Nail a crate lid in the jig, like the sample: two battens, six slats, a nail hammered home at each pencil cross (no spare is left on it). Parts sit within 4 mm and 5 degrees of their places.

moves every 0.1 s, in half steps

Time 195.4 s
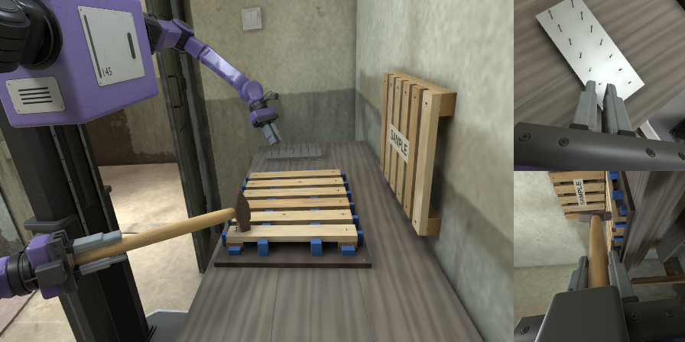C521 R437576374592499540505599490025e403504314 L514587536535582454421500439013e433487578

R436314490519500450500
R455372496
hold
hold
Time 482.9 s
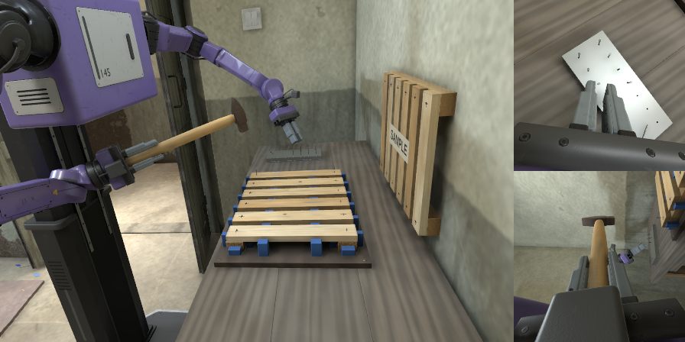C521 R440557441591482538521598496025e376540342 L533586533535581454420500440013e446494574

R532608517487500530500
R475398488515500464500
R443318473522500447500
R461370479515500467500
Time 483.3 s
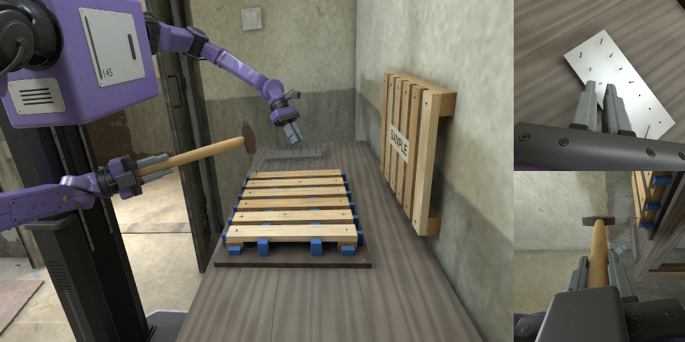C521 R442560442591484538519598495025e377541343 L533587534535581454420500440013e446494574

R519580508490500525500
R560720529474500567500
R533608515488500528500
R475396488515500464500
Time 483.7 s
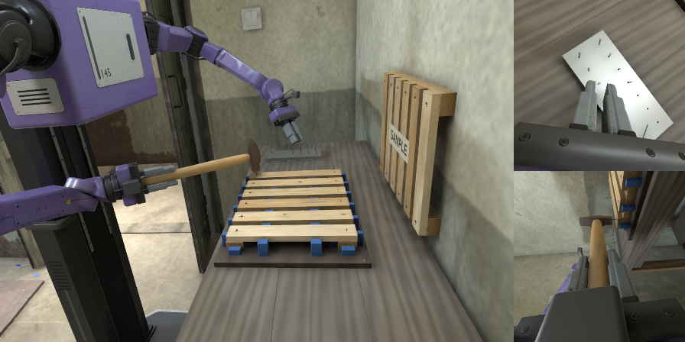C521 R446574444592500538504599489027e378544347 L533587533535581454420500440013e446494574

R443318473522500447500
R461370479516500465500
R517580507491500523500e492510519
R560722529474500567500
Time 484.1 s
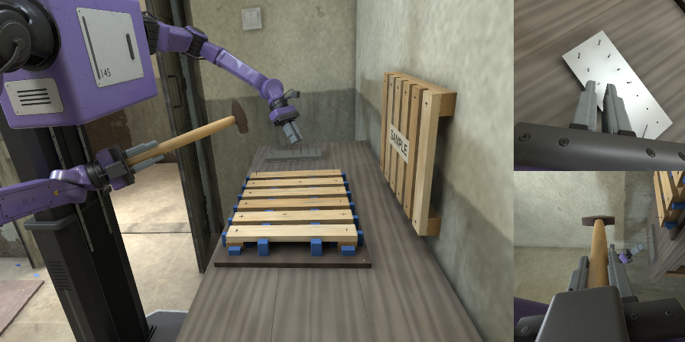C521 R440557441591483538520598496025e377540342 L533586533535581454420500440013e446494574

R535614516486500531500
R478408490513500470500
R446330476521498451500
R458354476
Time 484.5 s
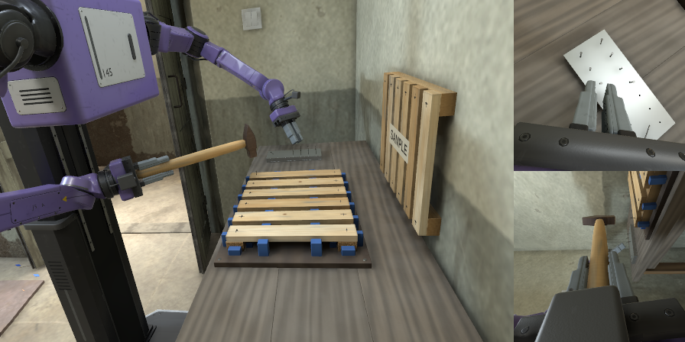C521 R442561443591487538517598494025e377541343 L533587534535581454420500440013e446494574

R477430487508500481500
hold
R500488500
R500496500
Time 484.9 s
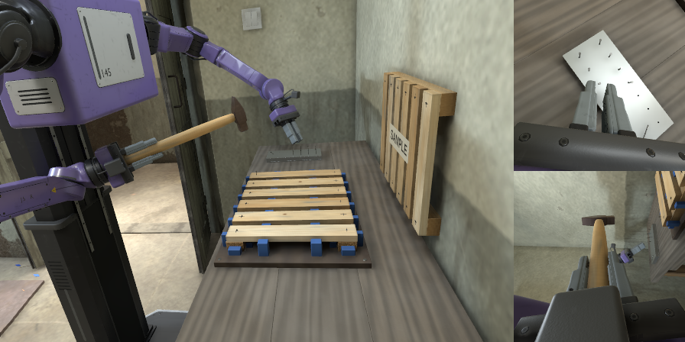C521 R440553441590480538523597497025e376539341 L533587533535581454420500440013e446494574

R498498499505500493500
R498498499
R500496500503500492500
hold
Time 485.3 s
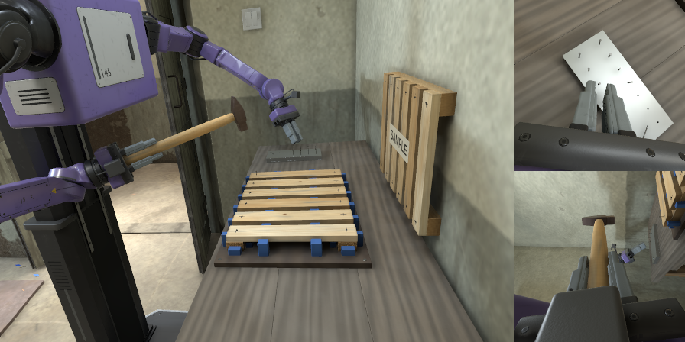C521 R439553441590479538523597498025e376540341 L533587533535581454420500440013e446494574

hold
R498490499504500491500
R503510499502500497500
R538636519485500536500
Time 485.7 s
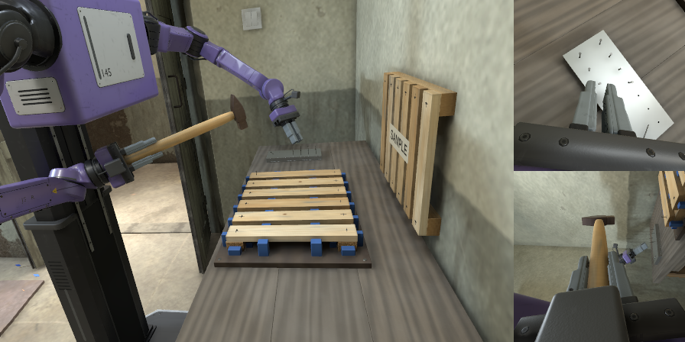C521 R439553441590478538525597498025e377540341 L533587533535581454420500440013e446494574

R565738530471500567500
R531612514487500530500
R473398486514500466500
R443318473523500448500
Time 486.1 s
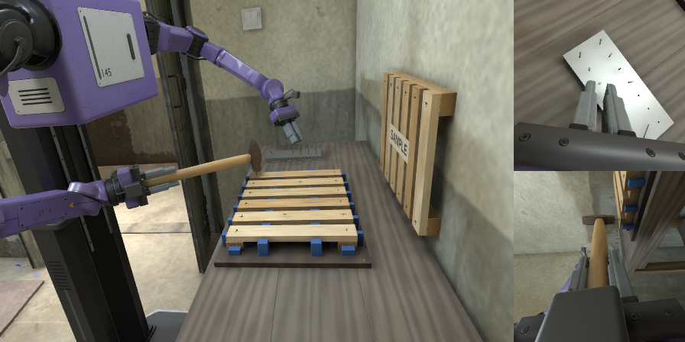C521 R445571444592494539510599491026e378543345 L533587534535581454420500439013e446494574

R462370481515500467500e489474470
R519580508490500525500
R559722528472500566500
R531608514487500530500
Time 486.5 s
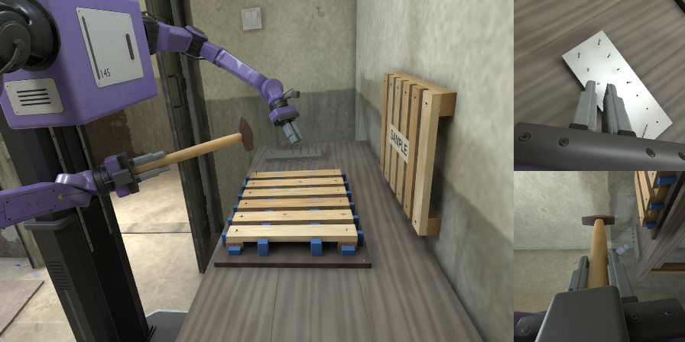C521 R444569443592496539509599491025e376542345 L533587533535581454420500440013e446494574

R473398486515500467500
R443318473523500448500
R463370480515500467500
R519580508490500525500
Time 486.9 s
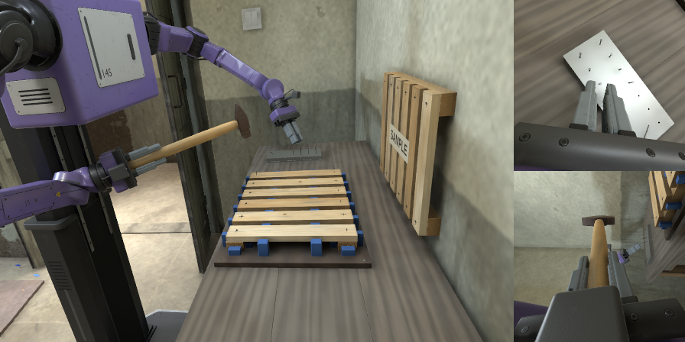C521 R440556441590480538523597497025e377540342 L533587533535581454420500440013e446494574

R560720529472500566500
R530608516487500530500
R473396486515500464500e496484481
R443318473523500448500e492464456
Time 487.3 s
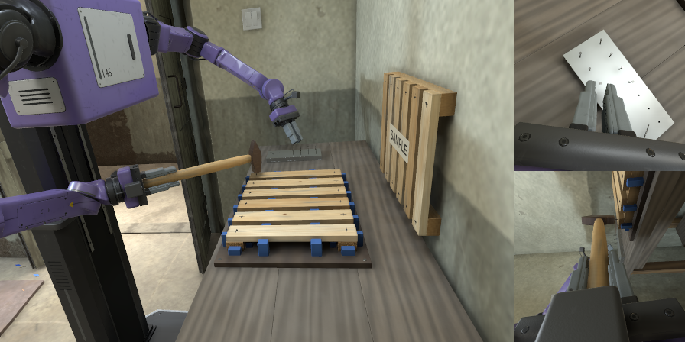C521 R445571444592496539509599490026e377543345 L533587534535581454420500439013e446494574

R463370480516500465500
R519580508491500523500
R560720529472500566500
R532608517487500530500
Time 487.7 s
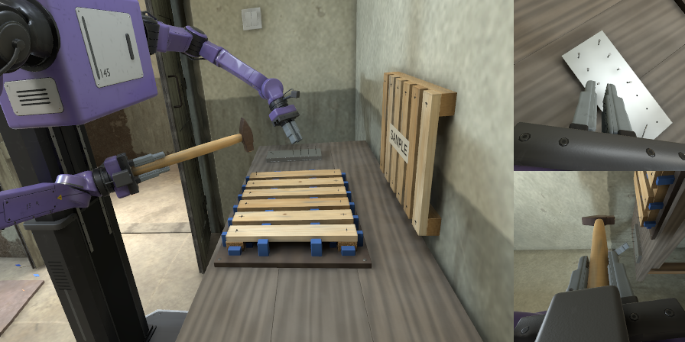C521 R444569443592496539509599491025e376542345 L533587533535581454420500440013e446494574

R472396488515500467500
R441318472523500448500
R461370479516500465500
R519580508491500523500
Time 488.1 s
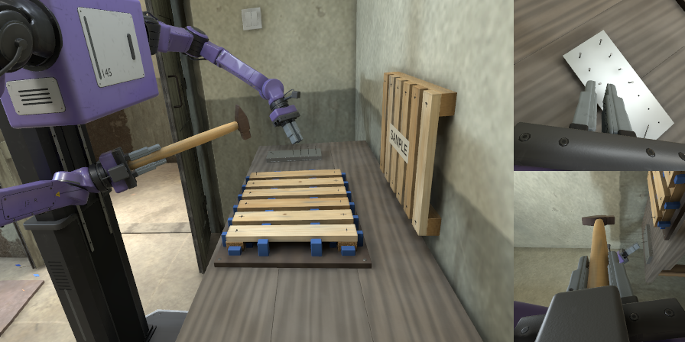C521 R440556441591480538522597497025e376540342 L533587533535581454420500440013e446494574

R560720529472500566500e495538557
R533606515487500530500
R473396486515500467500
R441316472522500447500
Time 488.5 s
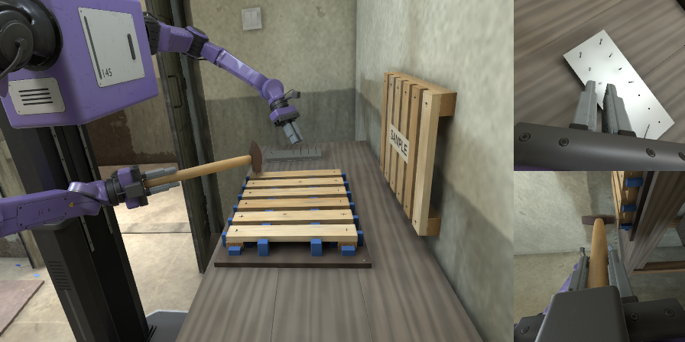C521 R445572444592496539509599491026e376543346 L533587534535581454420500439013e446494574

R461370479516500465500
R519580508491500523500
R560722529472500566500
R532606517487500530500
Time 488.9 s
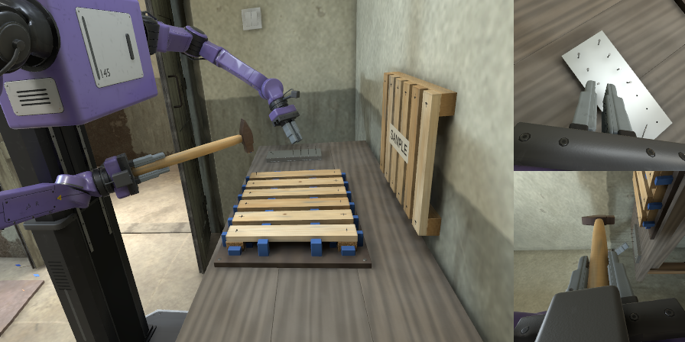C521 R443570443592496539508599491025e376542345 L533587533535581454420500440013e446494574

R475396488514500466500
R443316473523498448500
R463370480516500465500
R519580508491500523500e494512520
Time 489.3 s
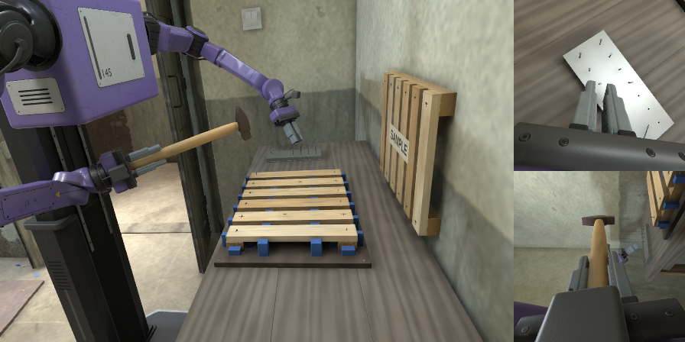C521 R440556441590481538522597497025e376540342 L533587533535581454420500440013e446494574

R560720529473500564500
R530606516487500530500
R473396486515500467500
R441316472523500448500
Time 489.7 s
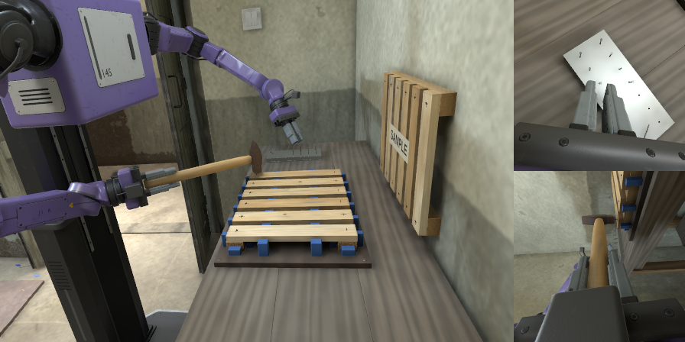C521 R445572444592495539509599491026e376543346 L533587534535581454420500439013e446494574

R456344475519500457500
R477428487
hold
hold
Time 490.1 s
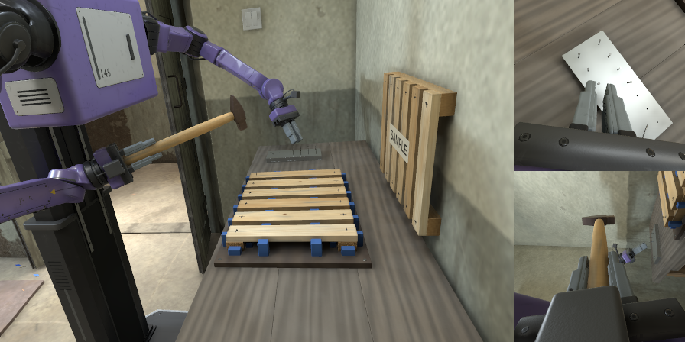C521 R439553441590478538525597498025e376539341 L533587533535581454420500440013e446494574

hold
hold
R497496498503500492500
R498496499
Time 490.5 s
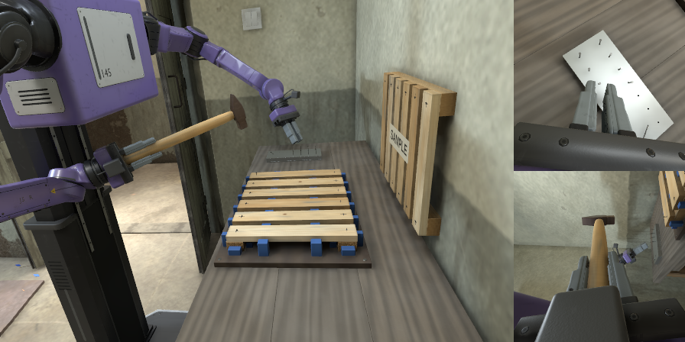C521 R439553441590477538525597498025e376539341 L533587533535581454420500440013e446494574

hold
hold
R541648521483500539500
R566750531472502570500
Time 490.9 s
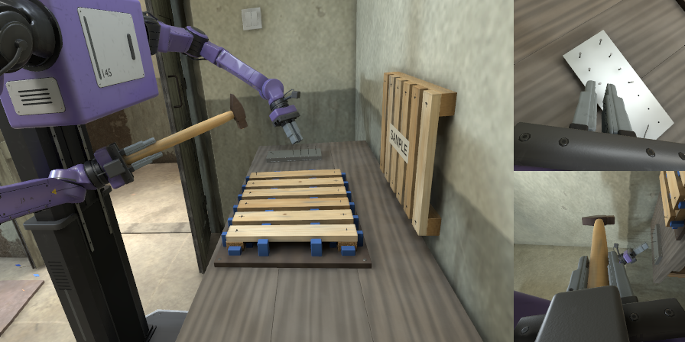C521 R440556441590480538523597497025e376540342 L533587533535581454420500440013e446494574

R533630515486500534500
R473406486514500469500
R443320473522498447500
R462370481518500459500e490474472
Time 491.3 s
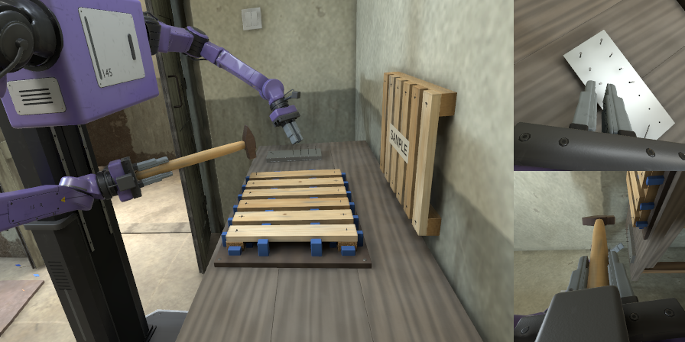C521 R442562442591487539517598494025e376541343 L533587534535581454420500440013e446494574

R519578508493500517500e491514523
R560722529473502564500e493538560
R532608517489502531500e496520527
R475396488515500467500
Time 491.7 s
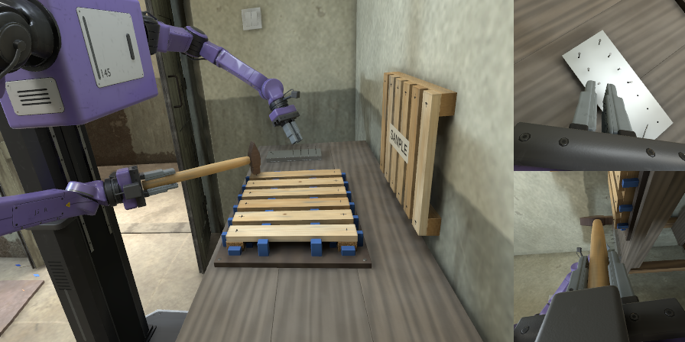C521 R446576444592499538505599489026e375544348 L533587533535581454420500440013e446494574

R443316473523498448500
R461370479515500467500
R517580507490500525500
R560722529472500566500
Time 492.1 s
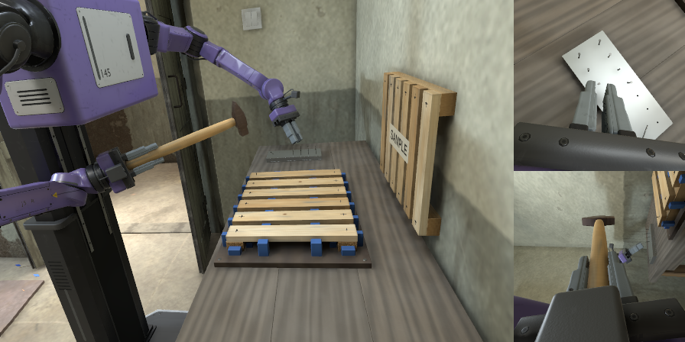C521 R440559441591482538521598496025e375540343 L533586533535581454420500440013e446494574

R532608517487500530500
R475396488515500467500
R443316473522500450500
R461370479515500467500
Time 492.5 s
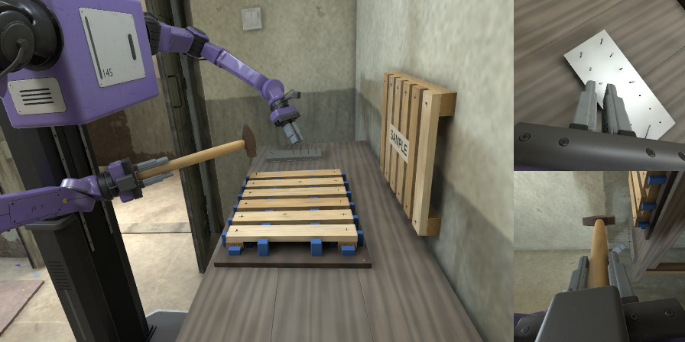C521 R442562442591485538518598495025e376541344 L533587534535581454420500440013e446494574

R519580508490500525500
R560722529472500566500e497538558
R533608515487500530500
R473396486515500467500
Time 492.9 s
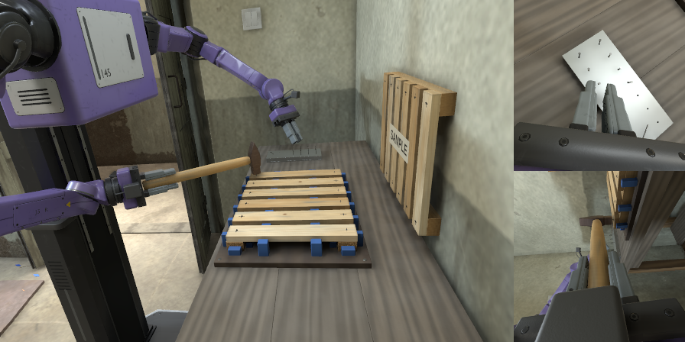C521 R446577444592500538504599489027e376544348 L533587533535581454420500440013e446494574

R441316472522500450500
R461370479516500465500
R519580508491500523500
R560722529472500566500
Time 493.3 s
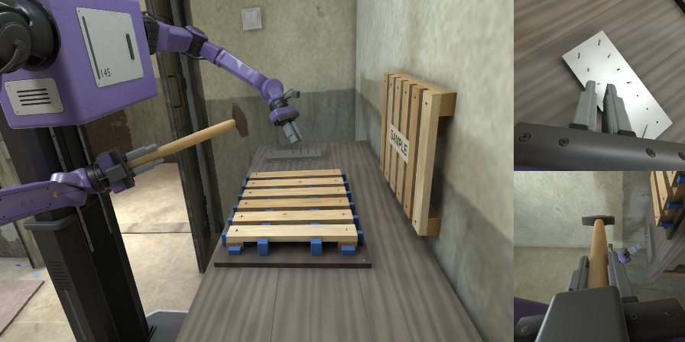C521 R440559441591483538520598496025e375540343 L533586533535581454420500440013e446494574

R532608517487500530500
R475396488514500466500
R443316473522498447500
R461368479516500465500
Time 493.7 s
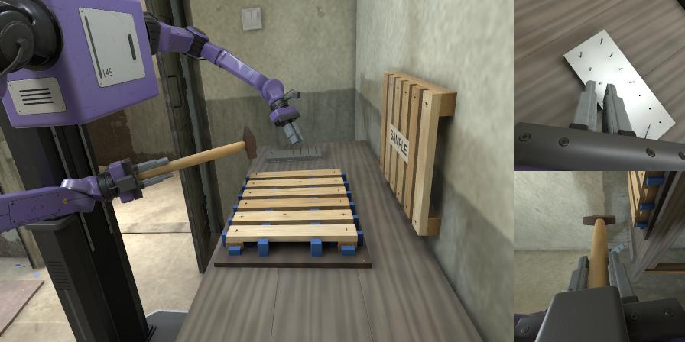C521 R442562442591486538518598494025e376541344 L533587534535581454420500440013e446494574

R517578507491500523500
R560720529474500567500e495540560
R532608517487500530500
R473398489515500467500
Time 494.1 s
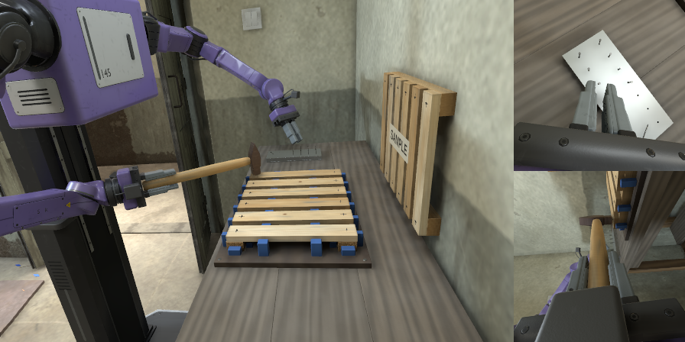C521 R446577444592501538504599489027e375544348 L533587533535581454420500440013e446494574

R441316472522500447500
R461368479515500467500
R517578507490500525500
R560720529474500567500
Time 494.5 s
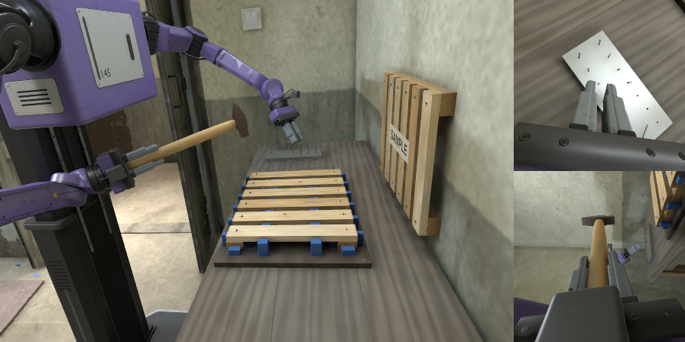C521 R440560441591484538520598496025e375540343 L533586533535581454420500440013e446494574

R532608517487500530500
R475396488515500467500
R443316473522500447500
R455344474519500457500
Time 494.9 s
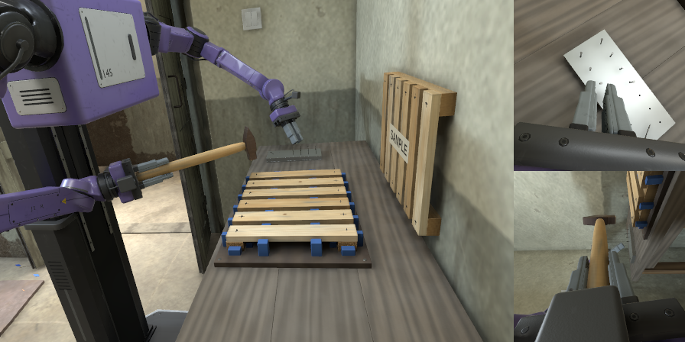C521 R442562442591486538517598494025e375541344 L533587534535581454420500440013e446494574

R476428486
R492472497
hold
hold
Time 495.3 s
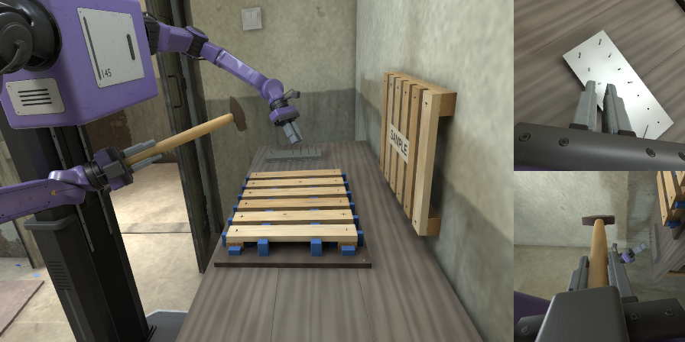C521 R439554441590478538524597498025e375539342 L533587533535581454420500440013e446494574

R498496499503500492500
hold
hold
R502496501
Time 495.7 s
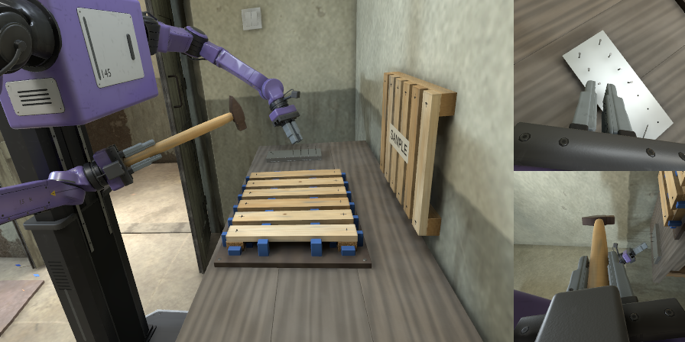C521 R438554441590477538526597498025e375540342 L533587533535581454420500440013e446494574

R525576512492500519500
R562722530473502561500e495540560
R554702524477500555500
R498500499503500495500
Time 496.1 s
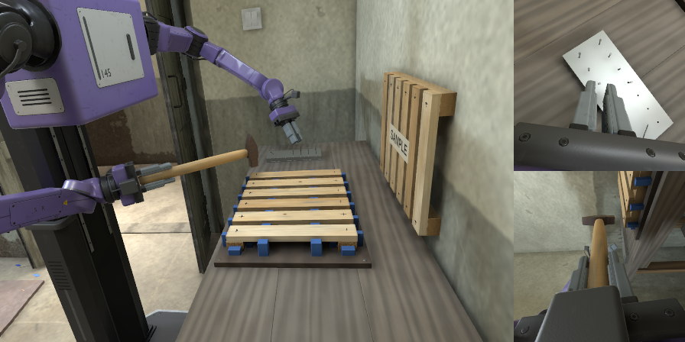C521 R445576444592501538504599488026e375544348 L533587533535581454420500439013e446494574

R453334477524500446500
R448322474522500450500
R490468493507500486500
R549682521479500551500
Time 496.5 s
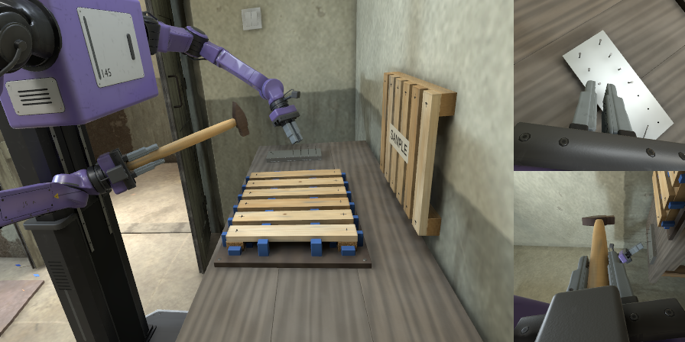C521 R440557441590479538524597498025e375540343 L533587533535581454420500440013e446494574

R551690525477500555500
R500496500502500494500
R454332478522500447500
R446320473521500451500
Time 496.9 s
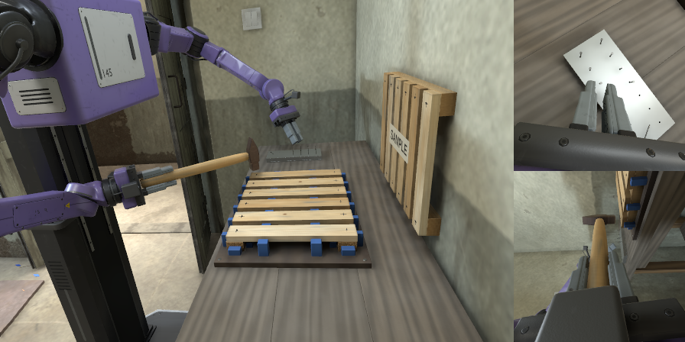C521 R443568443592492539512599492025e375542345 L533587534535581454420500439013e446494574

R488466492507500486500e493494495
R547682523479500551500e495532550
R552688526477500555500e493532549
R502496501503500495500e497500501
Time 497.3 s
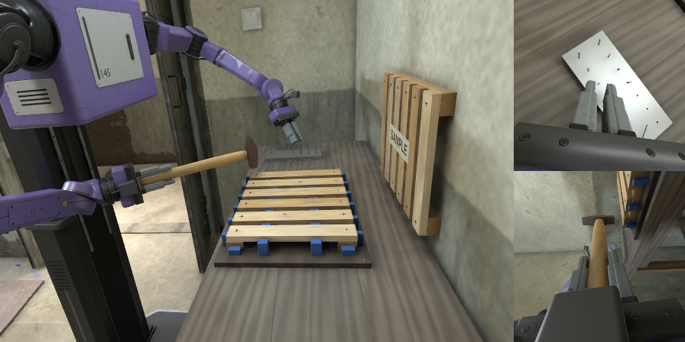C521 R445576444592501539504599489026e374543348 L533587533535581454420500440013e446494574

R453334477524500446500e501472460
R446322473521500451500e495464453
R487468494507500486500e502496494
R549680524478502550500e503536548
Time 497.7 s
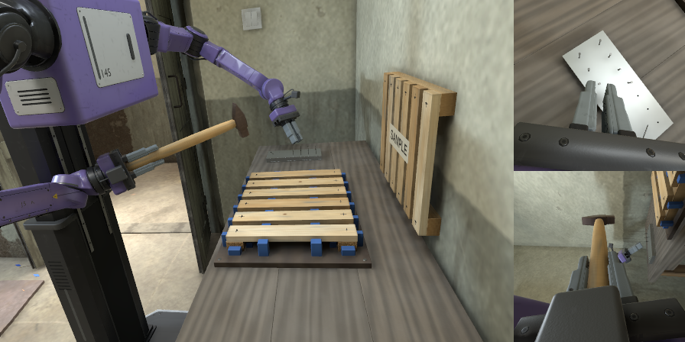C521 R439558441590479538524597497025e374540343 L533587533535581454420500440013e446494574

R552688526477500555500
R500494500503500495500
R451332476524500446500
R443318471522500450500
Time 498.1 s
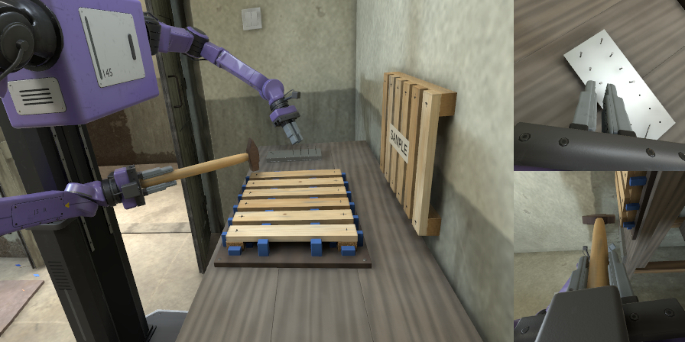C521 R443568443592492539512599492025e374542345 L533587534535581454420500440013e446494574

R487464494508500484500
R551676525479500549500
R556684528478500553500
R502492501502500494500
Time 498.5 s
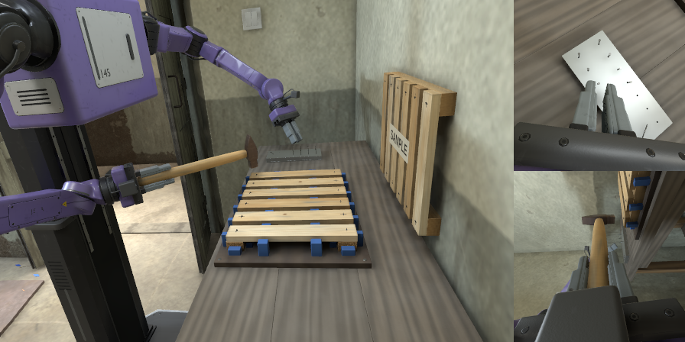C521 R445576444592500539504599489025e375544348 L533587533535581454420500440013e446494574

R451330476524500446500
R443320471522500450500
R463388480517500461500
hold
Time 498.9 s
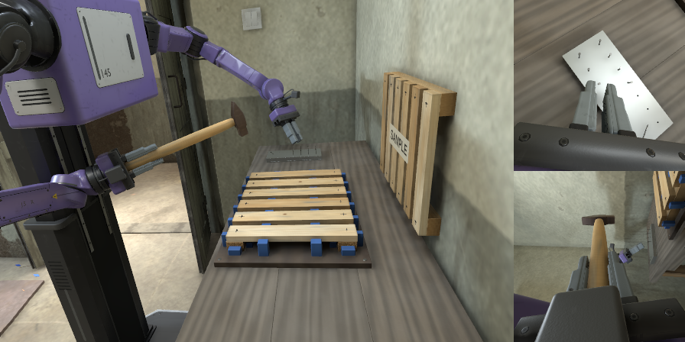C521 R438556440590477537526597498025e375540342 L533587533535581454420500440013e446494574

hold
hold
hold
hold
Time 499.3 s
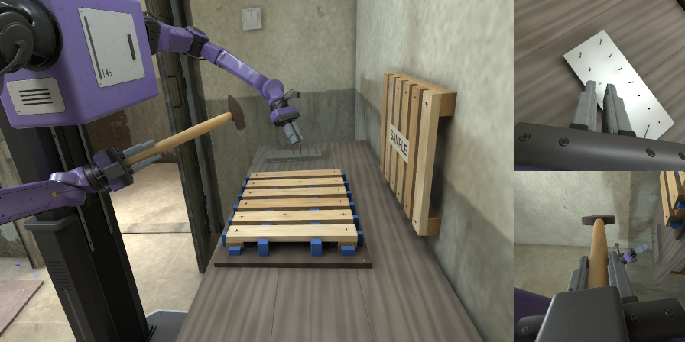C521 R438554441589476538527596499025e375539342 L533587533535581454420500440013e446494574

L502516494505500503500
L505534489510500507500
L505540489509500508500
L503532492
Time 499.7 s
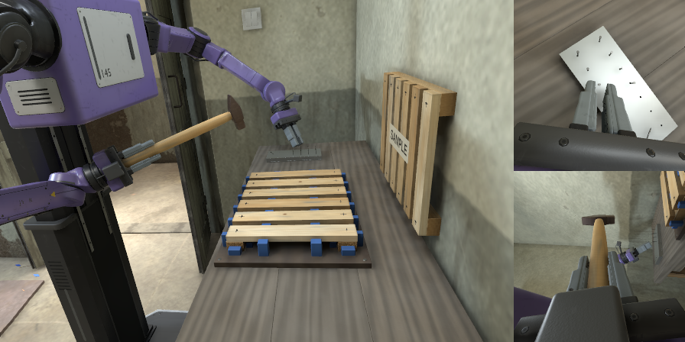C521 R438554441589475538527596499025e375539342 L533591532533584457420500440013e449495573

L501516496503500502500
hold
L499502502
hold
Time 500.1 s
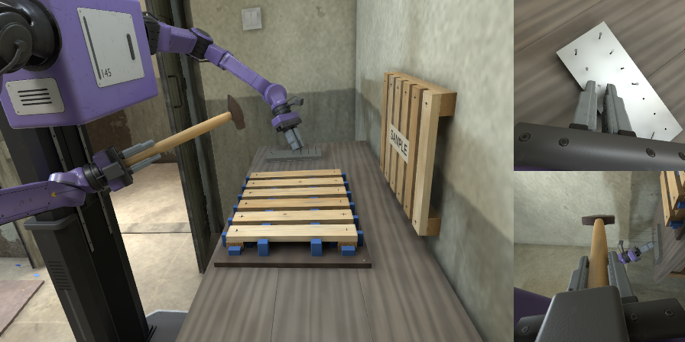C521 R438554440589475538527596499025e375539342 L533593532532585458420500440013e451496572

hold
L500500500500500500495
hold
L498500499500500500497
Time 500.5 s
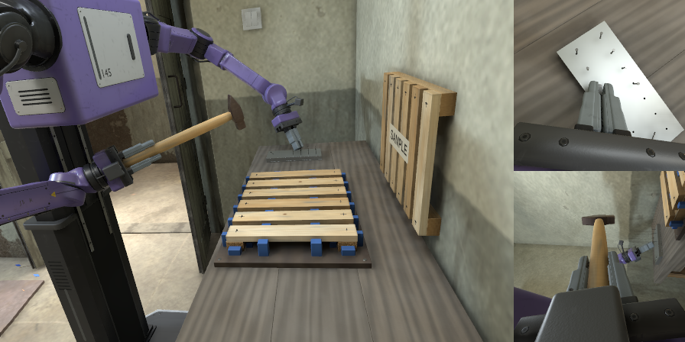C521 R438554440589475538527596499025e375539342 L533593532532585458420500440006e451496572

hold
R500496500
L500500500
L500500500500500500497
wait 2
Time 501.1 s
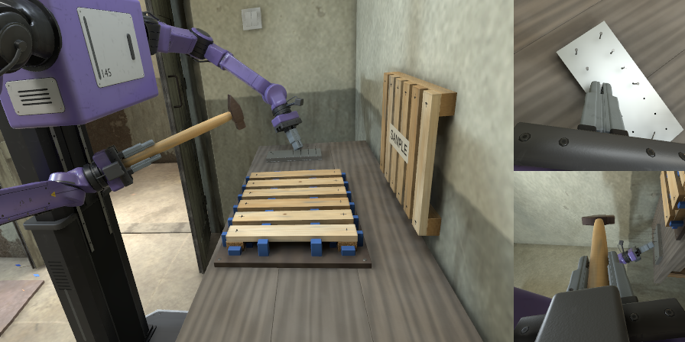C521 R438554440589475538527596499025e375539342 L533593532532585458420500440002e451496572

R542502495501500498500 L499492497488500492504
R584508487500500500500 L501486498481500485500
R622512481499500502500e533514498 L501478498481500485500
R633514479499502502500e538520502 L503476499488500489500
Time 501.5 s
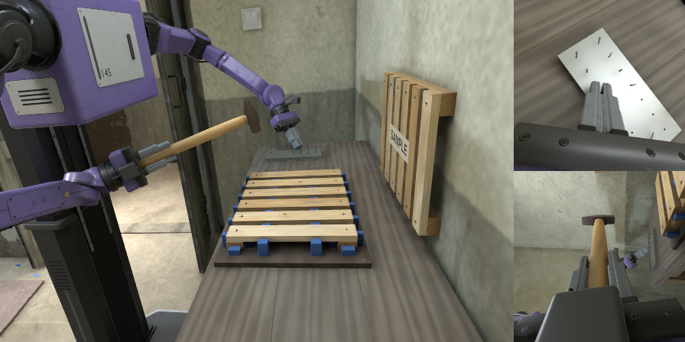C521 R450556439590479539524597497025e378540341 L533591532537579451420500440002e449496573

R637514480499502502500e543522505 L505482493488500492500
R637514477499502502500e549524507 L507490490487500491500
R638514478497502501500e555526508 L507500490488500492500
R638514478497502501500e559526509 L506506495
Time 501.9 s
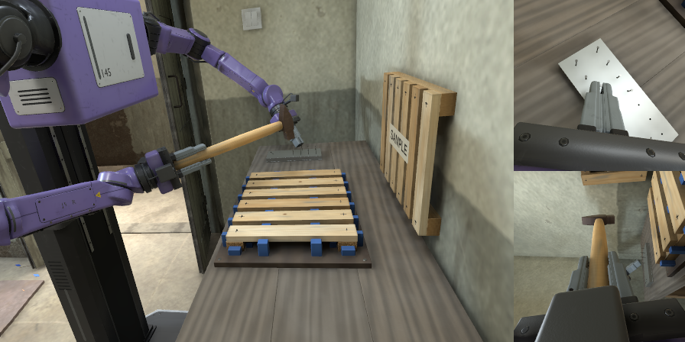C521 R472559436591484539520598495025e384544342 L534589530540574447420500440002e448496573

R638514478497502501500 L502522497
R636516479499500502500 L500532500
R626530479499500502500 L498530499
R607544481 L497518501502500501504
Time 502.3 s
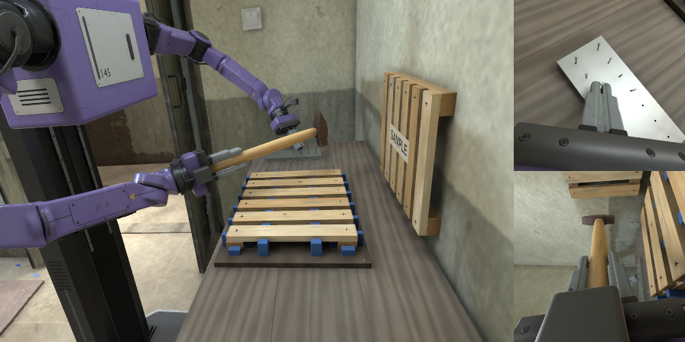C521 R492563433591488539516598493025e394547344 L535592530541573446420500440001e449498572

R576538489498502499500 L501470498502500501504
R541524494499502497500 L502428489
L507410454500504500500
L510424415502510501500
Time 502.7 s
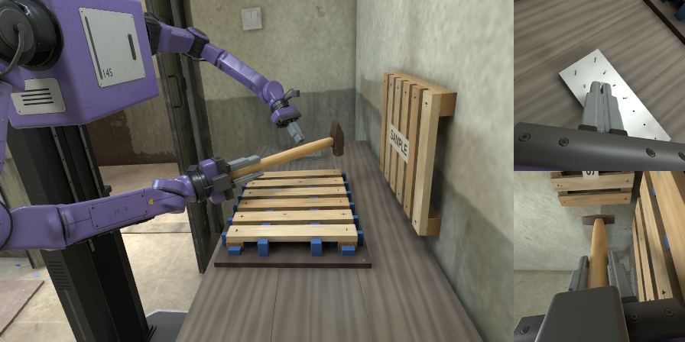C521 R499568432592490539515599491025e399549346 L535583527540574446420500440001e446495574

L516454378502514501500
L524480359503516502500
L525494353503516502500
L525496350503516502500
